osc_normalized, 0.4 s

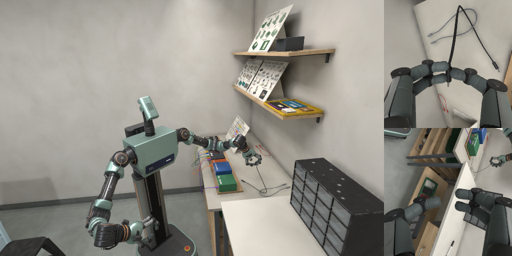R 507 -302 1070, -1 81 -59, -1 58 81, 21, tips 0 -20 129, 12 19 130, -12 18 131. L 520 537 1021, 33 43 -84, -68 -51 -53, 3, tips 0 12 130, 12 -7 130, -12 -9 131. Base. Camera 1148 -598 1800, -70 62 -35, 68 73 -8

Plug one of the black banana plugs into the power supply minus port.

[0.000, 0.000, 0.000, 0.000, 0.000, 0.000, 0.66, 0.000, 0.000, 0.000, 0.000, 0.000, 0.000, 0.000, 0.000, 0.000, 0.167, -0.163, 0.344, 0.199, -0.116, -0.310, 1.00, 0.000, 0.000, 0.000, 0.000, 0.000, 0.000, 0.000, 0.000, 0.000, 0.000, 0.000, 0.000]
